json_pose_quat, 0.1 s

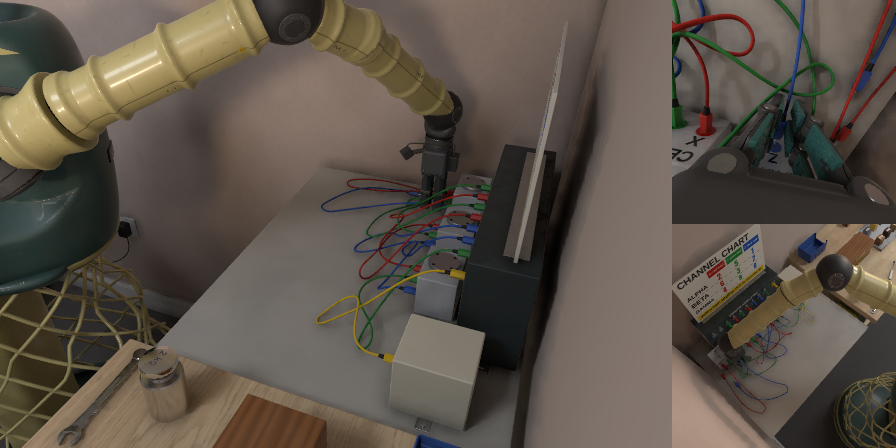R 910 -106 48, 1 0 -100, 60 80 0, 13. Base. Camera 401 -1113 709, 21 81 -55, 97 -26 0
{"arm": {"position": [0.910, -0.106, 0.048], "rotation": [0.003, 0.315, 0.949, 0.001], "gripper": 0.013}, "base": [0.000, 0.000, 0.000]}

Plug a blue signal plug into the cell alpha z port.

{"arm": {"position": [0.915, -0.109, 0.048], "rotation": [0.003, 0.317, 0.948, 0.001], "gripper": 0.000}}
